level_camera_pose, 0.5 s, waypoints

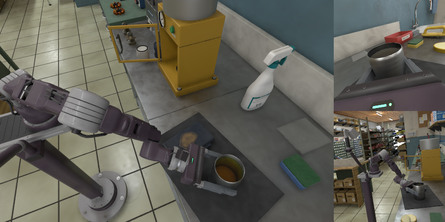R 170 539 173, 95 23 -24, -24 0 -97, 80. Camera 600, -3 78 62, 100 4 0
R543635293595523476476500403080

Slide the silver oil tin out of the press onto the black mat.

R543635293594523477476500403110
